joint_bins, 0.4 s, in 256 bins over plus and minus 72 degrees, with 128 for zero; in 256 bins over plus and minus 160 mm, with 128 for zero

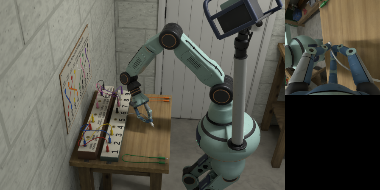R joints 11 34 107 27 73 18, 333 38 72, -49 51 -71, 49 -51 -71, 3, tips 0 -14 148, 6 4 145, -5 6 146. Torso joints 275. Base. Camera 253 1469 1239, 7 -82 -57, -100 -9 2

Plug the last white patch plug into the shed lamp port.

127 122 127 126 133 132 0 128 128 128 128 128 128 128 128 128 128 128 128 128
